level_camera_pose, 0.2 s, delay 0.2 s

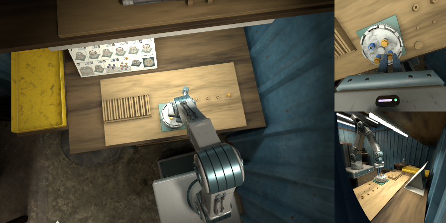R 61 1010 173, 0 100 -1, 99 0 -12, 12. Base. Camera 1128, 0 98 19, 100 0 0
R515753293500600499599500488012 B500500500

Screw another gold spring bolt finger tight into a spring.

R515753293501600499564498423009
